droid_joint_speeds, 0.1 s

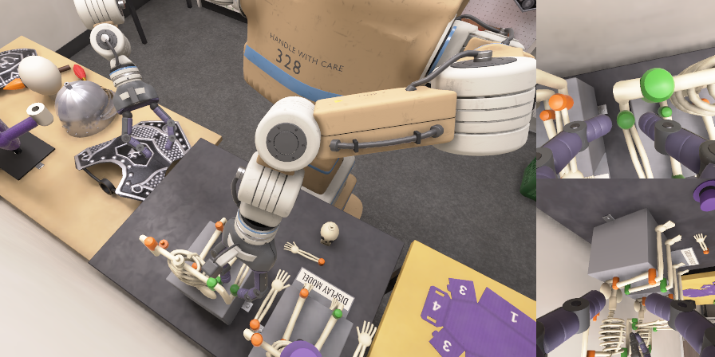R joints 108 81 -111 131 -35 6 -6, 380 -241 252, 41 65 -64, -85 53 0, 31, tips 0 -24 146, 0 23 146. L joints 119 1 -116 74 -63 12 -114, 539 83 279, 40 -6 -92, -16 -99 0, 21, tips 0 19 146, 0 -19 146. Torso joints 523. Base. Camera 610 195 832, -43 -27 -86, -52 85 0

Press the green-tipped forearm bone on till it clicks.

[0.00, 0.00, 0.00, 0.00, 0.00, 0.00, 0.00, 0.75, 0.000, 0.000, 0.000, 0.000, 0.000, 0.000, 0.00, 0.00, 0.00, 0.00, 0.00, 0.00, 0.00, 0.89, 0.000, 0.000, 0.000, 0.000, 0.017, 0.000, 0.000, 0.000, 0.000, 0.00]
